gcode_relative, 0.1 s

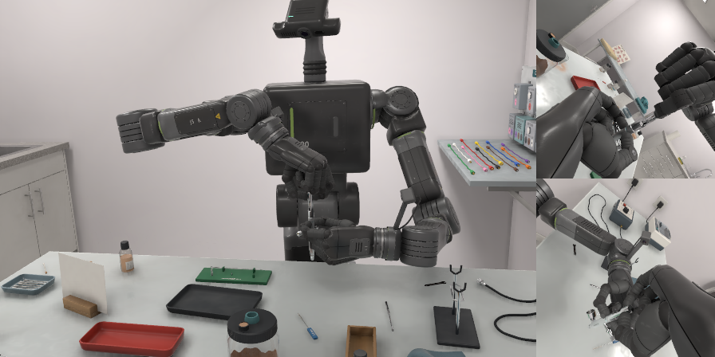R 445 -35 218, 1 6 -100, 32 94 6, 0, tips 17 35 106, 18 56 108, 6 43 64, -9 41 57, -21 41 52. L 436 -44 172, -67 -74 11, -74 67 2, 0, tips 18 -35 106, 19 -55 108, 7 -45 63, -10 -43 56, -22 -42 51. Base. Camera 1378 -68 502, -97 -5 -24, -4 100 -4

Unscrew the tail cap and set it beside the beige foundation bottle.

T1 G91 G1 X-0.5 Y0.7 Z0.1 A0.0 B-0.1 C7.9 S0.0
